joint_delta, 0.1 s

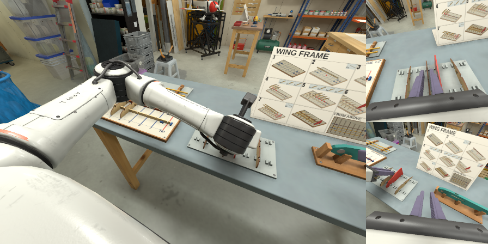R joints 58 78 -40 133 -103 65 27, 480 -242 152, 66 33 -67, 45 -89 1, 20. L joints 89 21 -97 116 -142 92 100, 531 51 38, 74 5 -67, 7 -100 0, 18. Torso joints 326. Base. Head 28 43. Camera 143 39 404, 64 35 -68, 47 -88 0

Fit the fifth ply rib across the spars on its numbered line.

L477497481491470488511500 B500500500 E500500
